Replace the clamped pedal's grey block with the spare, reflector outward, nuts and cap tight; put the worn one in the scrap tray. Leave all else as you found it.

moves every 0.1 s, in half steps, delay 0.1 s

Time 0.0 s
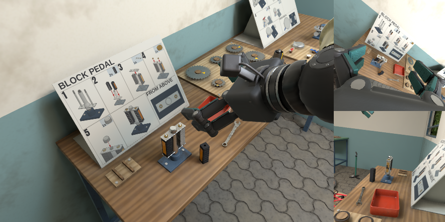C542 R518570340449554567562469572112e620518396

hold
R498504503496502500500
R492510509491506500500
R486520522482512499500
R479532534471518498500
R472546546461526496500
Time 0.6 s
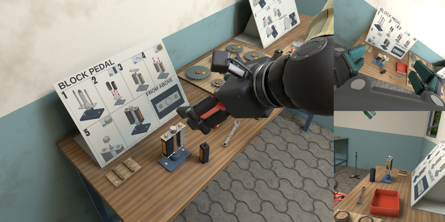C542 R516573344453561564566476571112e618520398

R467558555453534494500
R467564559448538494500
R469566560448542494500
R472566562449544492500
R473568561452544491500e485570556
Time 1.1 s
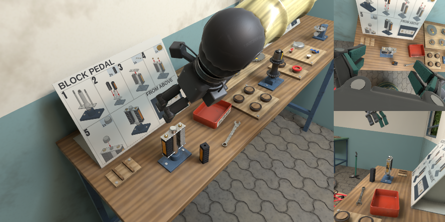C542 R508589359476587543587500550112e613533411

R476570560453544490500
R477570561456544489500
R483562555462542490500
R486554545468536491500
R490540534476528494500
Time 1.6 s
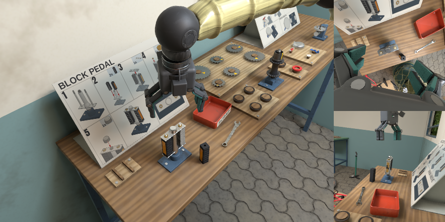C542 R502605373495599512599503514112e610551424

R494526522487518495500
R499512511492508498500
hold
R500498500500500500500
hold
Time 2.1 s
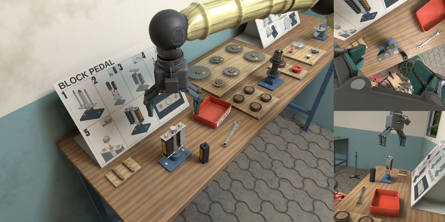C542 R501612379500600499600500499112e610557428

hold
hold
hold
R499498497
hold
hold
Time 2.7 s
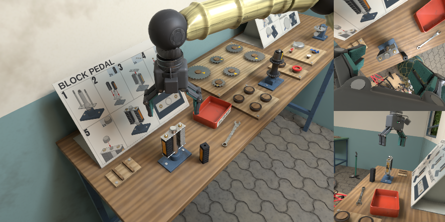C542 R500611378500600500600500499112e610556428

hold
R498514492500500500460
R496530486500500500460
R494546485500500500460
R497552489500500500460
R498542495500500500460e491518509
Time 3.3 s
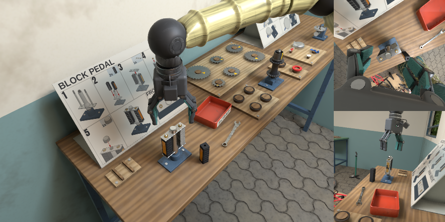C542 R500617376500600500600500499075e608558428

R499524497500500500469
R501510498
R501504498
hold
hold
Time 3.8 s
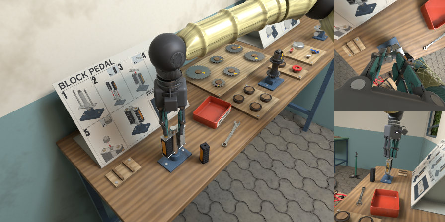C542 R499623376500600500600500499029e607560429

hold
hold
R500504500
R500508500
R500500500
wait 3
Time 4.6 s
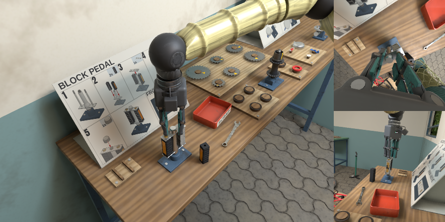C542 R499623376500600500600500499029e607560429

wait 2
R499502497500476500485
R499502497500448500500
R501504498500422500500
R501502498500404500500
R501504498500394500500e494534515
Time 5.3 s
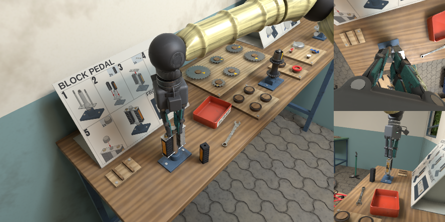C542 R499623376500600500595500532017e606562430

R501504498498394499496
R501504498498394499500
R501504498498394499500
R501504498500394500500e493532512
R501504498500394500500
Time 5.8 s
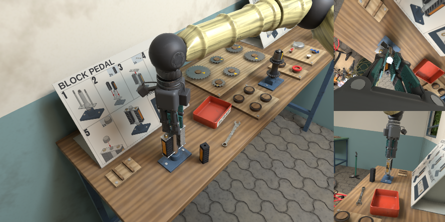C542 R499623376500600500527500596017e605569433

R501504498498394499500
R501504498498394499500
R501504498498394499500e493530508
R501504498498394499500
R499504497498394499500
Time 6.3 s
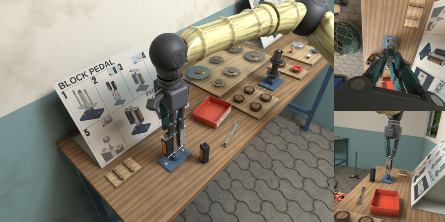C542 R499623376499600500435499576017e603576435

R499504497498394499500
R501504498500394500500e492526507
R501504498500392500500
R501506498498394499500
R502506497499394497500
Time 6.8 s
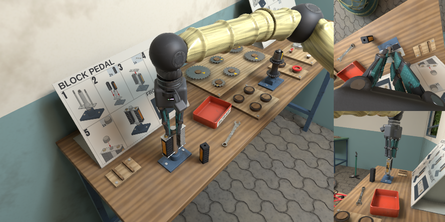C542 R499623376499600500401499488017e602582437

R500506496501394498500e491528504
R502506497500394500500
R502506497498394499500
R502506497498394499500
R502506497499396497500
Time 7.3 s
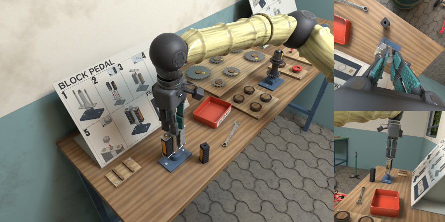C542 R499623376499600500454500411017e600587438

R502506497499412497500e492522502
R502506497498432499500
R502506497498462499500
hold
hold
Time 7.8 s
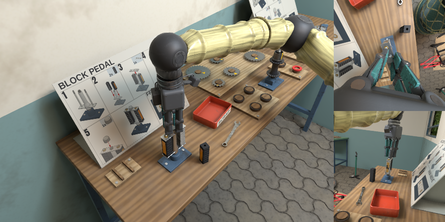C542 R499623376499600500521500402017e599591438

R501504498500522500512
R501500498500550500500
R501500498500576500500
R499498497500596500500
R499496497500604500500e502484497
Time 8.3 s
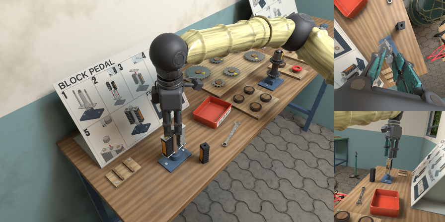C542 R499623376499600500498500400029e600589438

R500498500500606500500
R500500500500606500500
R500498500500606500500
R501498498500604500500e505482496
R501498498500604500500
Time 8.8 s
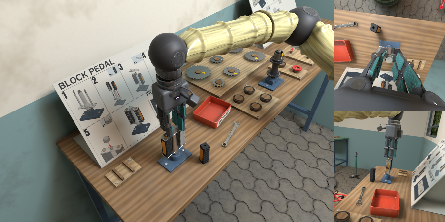C542 R499623376500600500412500453029e601583437

R500498500500604500500
R500498500500606500500e505482496
R501498498502604501500
R501500498502606501500
R501498498500606500500
